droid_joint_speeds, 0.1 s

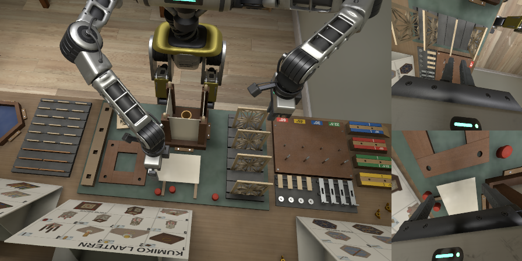R joints 98 6 -129 66 -64 60 141, 520 -52 891, 0 0 -100, -100 1 0, 110. L joints 129 59 -123 108 -71 85 -48, 412 286 1082, -1 -1 -100, -100 1 1, 16. Torso joints 455. Base. Camera 822 78 1746, -45 -1 -89, -8 100 3

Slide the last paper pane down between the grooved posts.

[-0.06, -0.02, 0.04, -0.04, -0.06, 0.02, 0.02, 0.00, 0.01, 0.02, 0.00, 0.00, 0.00, 0.00, -0.02, 0.86, -0.002, 0.000, 0.000, 0.00]
